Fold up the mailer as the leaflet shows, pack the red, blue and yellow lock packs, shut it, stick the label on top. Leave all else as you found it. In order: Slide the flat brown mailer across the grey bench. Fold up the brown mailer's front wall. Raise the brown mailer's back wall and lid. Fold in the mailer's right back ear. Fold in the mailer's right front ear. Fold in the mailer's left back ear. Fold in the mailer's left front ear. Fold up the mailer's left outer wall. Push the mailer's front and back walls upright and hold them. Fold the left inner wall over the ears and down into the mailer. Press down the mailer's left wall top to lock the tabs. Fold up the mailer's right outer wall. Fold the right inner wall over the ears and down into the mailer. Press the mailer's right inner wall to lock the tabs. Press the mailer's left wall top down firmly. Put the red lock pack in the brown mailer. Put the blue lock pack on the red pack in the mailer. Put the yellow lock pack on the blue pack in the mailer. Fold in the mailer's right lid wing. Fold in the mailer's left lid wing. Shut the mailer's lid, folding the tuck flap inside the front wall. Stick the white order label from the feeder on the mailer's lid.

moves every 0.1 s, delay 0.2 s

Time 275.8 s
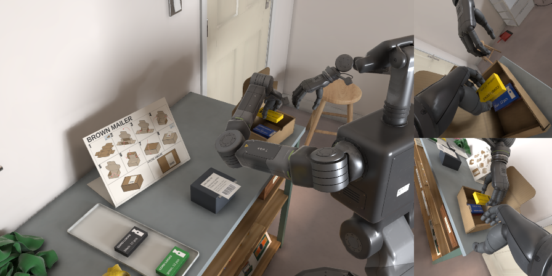C537 R600731620483599497403483484060t515509625i522585625m503584625r487585622l472587609e704683601 L562738609487598517434505425046t515483624i521421625m504422626r487429621l473425609e522710515

L500525499
L500523498
L500515498
hold
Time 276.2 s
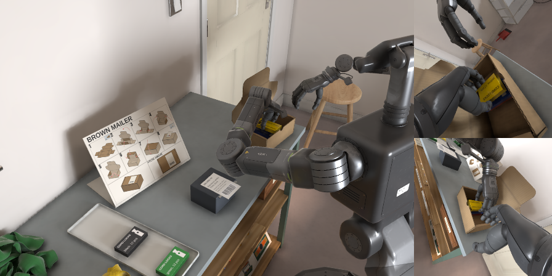C537 R600731620483599497403483484060t515509625i522585625m503584625r487585622l472587609e704683601 L562748609487598517434505425046t515483624i521421625m504422626r487429621l473425609e523716513

hold
hold
Lt500490499i500504500m500506499
Lt499500500i500500501m500501500
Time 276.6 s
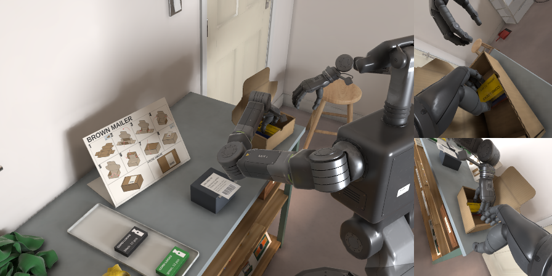C537 R600731620483599497403483484060t515509625i522585625m503584625r487585622l472587609e704683601 L562750609488598518434506425048t515484624i521420625m504421626r487429621l473425609e523716512

Lt500501500i500499500m500499500r500499500l500499500
Lt500501500i500499500m500499500r500498500l500498500
Lt500501500i500498500m500498500r500497500l500497500
Lt500502500i500497500m500497500r500496501l500496500
Lt500507500i500494500m500494500r500489501l500491500
Lt500506500i500496500m500496500r501487501l500493500
Lt500503500i500499500r501484501
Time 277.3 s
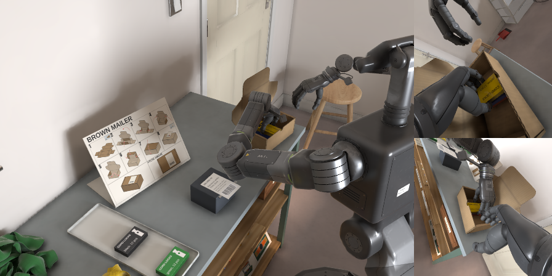C537 R600731620483599497403483484060t515509625i522585625m503584625r487585622l472587609e704683601 L562750609487597518434506425056t515488624i521416625m504416626r487426620l473419609e523716512

Lr500491500l500497500
Lm500501499r500499500
hold
L500496499r500503500
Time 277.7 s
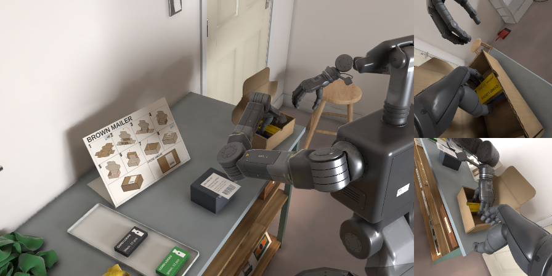C537 R600731620483599497403483484060t515509625i522585625m503584625r487585622l472587609e704683601 L562751609487598518434505425061t515491624i521415625m504415626r488412621l472413609e523717512

L500494499
L500483499
L500467498
L503456493e493478505
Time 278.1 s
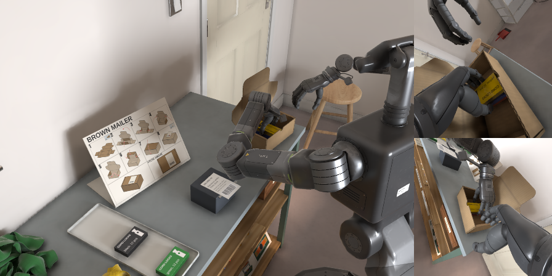C537 R600731620483599497403483484060t515509625i522585625m503584625r487585622l472587609e704683601 L562750609487598518434505425060t515491624i521415625m504416625r488414621l473413609e523716513

L509457485
L516467474
L522481466
L525492460
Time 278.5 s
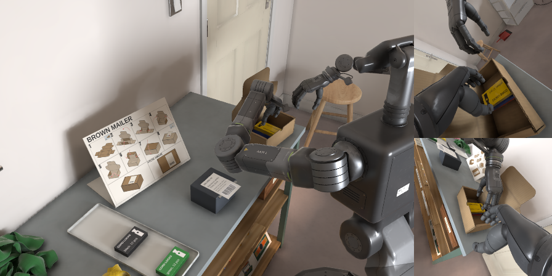C537 R600731620483599497403483484060t515509625i522585625m503584625r487585622l472587609e704683601 L565734605487598518434505425060t515491624i521415625m504416625r488414621l473413609e519709513

L527499457
L521499466
L512500480
L504499494
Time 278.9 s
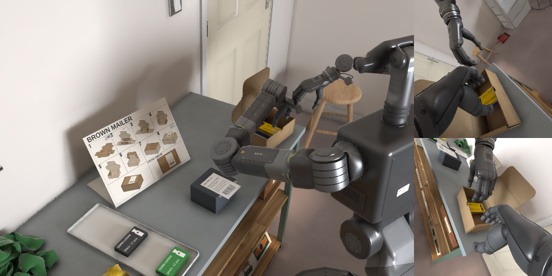C537 R600731620483599497403483484060t515509625i522585625m503584625r487585622l472587609e704683601 L574732591487598518434505425060t515491624i521415625m504416625r488414621l473413609e516711507

hold
hold
hold
B502494502
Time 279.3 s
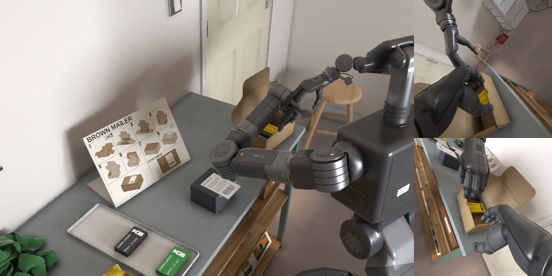C537 R600731620483599497403483484060t515509625i522585625m503584625r487585622l472587609e704683601 L576732589487598518434505425060t515491624i521415625m504416625r488414621l473413609e516711507

B504483505
B507470510
B510459513
B513450515
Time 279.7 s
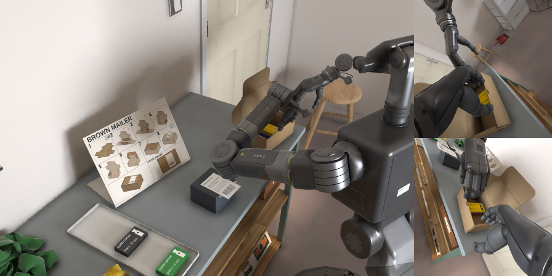C537 R602731623484599497403483483060t515509625i522585625m503584625r487585622l472587609e706683607 L577732592488598518435506424060t515491624i521415625m504416625r488414621l473413609e520711510

B515444516
L500499499 B516441518
B515442518
B514445517
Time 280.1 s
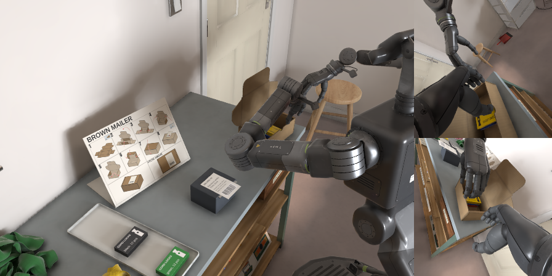C537 R612732640483599496404483478060t515509625i522585625m503584625r487585622l472587609e716683628 L589732607486598517439505421060t515491624i521415625m504416625r488414621l473413609e535711523

B512452515
B510462512
B507473508
B504485504
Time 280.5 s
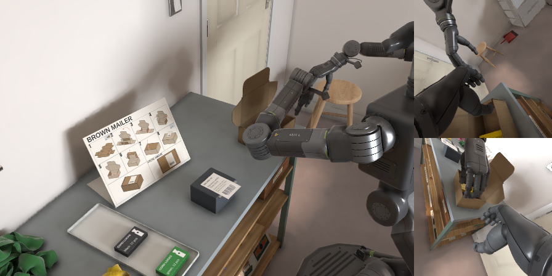C537 R619732655483598495405483474060t515509625i522585625m503584625r487585622l472587609e724683647 L598732621485598516443505418060t515491624i521415625m504416625r488414621l473413609e547711534

hold
hold
hold
hold
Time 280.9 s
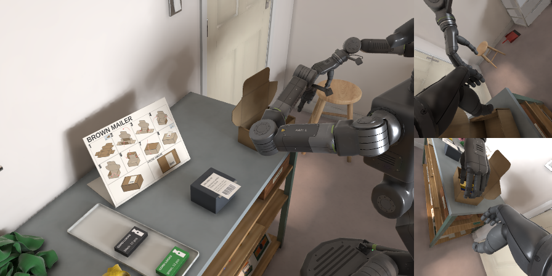C537 R620731657484599495405483473060t515509625i522585625m503584625r487585622l472587609e725683651 L599732623486598516443505418060t515491624i521415625m504416625r488414621l473413609e549711536

hold
hold
hold
hold
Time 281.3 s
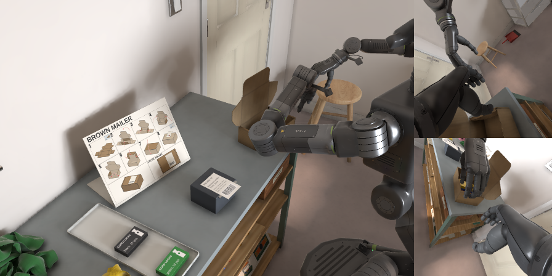C537 R620731658483599495405483473060t515509625i522585625m503584625r487585622l472587609e725683651 L599732624486598516443505418060t515491624i521415625m504416625r488414621l473413609e549711536

R483503496498497506500t500497500i499503500m501503500r500503500l500504500 L484500486497497499500t500503500i500498500m500497500r500498500l500497500
R467507495496495512500t500491500i499509500m501509500r500509500l500506499 L468501475495493497500t500509500i500492500m500491500r500492500l501496499
R455510496496493514500t500486500i500513500m500514500r500514500l500509497 L457502467493491496500t500514500i500487500m500486500r500487500l500489496
R452508501496492513500t500484499i500513500m500516500r500515499l500512494 L456502466493491496500t500516499i500484499m500484500r500484500l500488495
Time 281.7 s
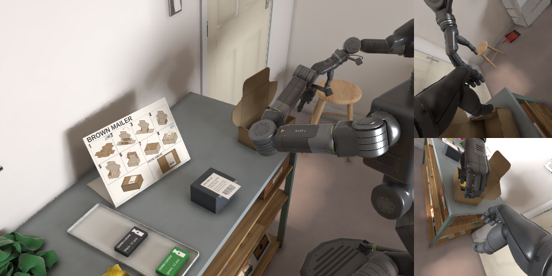C537 R617732657479598493407478472064t515507625i521586625m504586625r487587622l472590609e721686652 L596732621486598513445503416063t515492624i521414625m504414625r488413621l472411609e547711532

R454504511498492509500t500487498i500509500m500513500r500513499 L458502466492492496500t500513498i500488498m500487500r500490500l499489495
R457500521499493505500i500506499l499509495e444513502 L458502467492491496500i500493499r500494500l499493496
R457495525500493502500i500504499e438504498 L458501467492491496500r500496500
R457494521500494501500e435500494 L459503468493491496500l500498499
